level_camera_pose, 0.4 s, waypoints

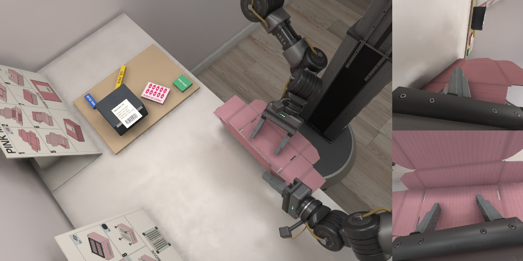R 157 847 321, -48 66 -58, -77 0 64, 76. L 143 798 199, -64 31 71, -10 -94 32, 0. Base. Camera 864, -7 91 40, 100 7 0
R539712330452566442423500564076 L536699300436531571490406532000 B500500500

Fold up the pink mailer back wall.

R539713331453567443423500564076 L544703307436532570490406533000
